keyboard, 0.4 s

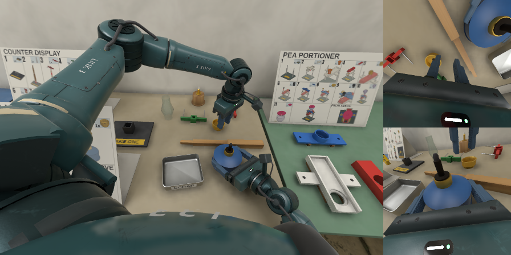R 123 478 324, -53 24 81, 84 0 55, 96. L 122 424 438, -4 100 5, -74 0 -68, 32. Base. Head 32 46. Camera 512, 0 72 70, 100 0 0

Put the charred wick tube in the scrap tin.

R> x12 L> d3 r30 s53 i3 e9 j2
